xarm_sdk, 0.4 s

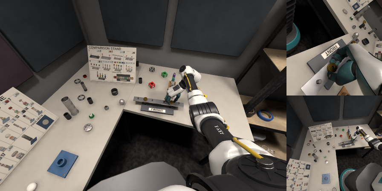R 504 -379 82, 0 0 -100, 10 100 0, 21, tips 15 28 124, 23 64 125, 6 64 125, -10 40 63, -21 39 57. Base. Head -18 48. Camera 68 -29 736, 63 -20 -75, -31 -95 0
arm.set_servo_cartesian([504.3, -379.3, 82.0, 179.9, 0.1, 174.5])
arm.set_gripper_position(189)
arm.move_thumb(15.2, 27.7, 123.9)
arm.move_index(23.5, 64.0, 124.9)
arm.move_middle(5.7, 64.1, 125.5)
arm.move_ring(-10.1, 40.3, 62.9)
arm.move_little(-21.1, 38.9, 56.7)
base.move(0.0, 0.0, 0.0)
head.move(-18.0, 48.1)

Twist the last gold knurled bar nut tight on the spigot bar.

arm.set_servo_cartesian([503.8, -380.0, 81.9, 180.5, -0.1, 139.2])
arm.set_gripper_position(51)
arm.move_thumb(16.1, 42.7, 119.9)
arm.move_index(22.6, 56.5, 122.8)
arm.move_middle(5.7, 55.0, 121.4)
arm.move_ring(-10.1, 40.8, 58.9)
arm.move_little(-20.8, 39.8, 52.8)
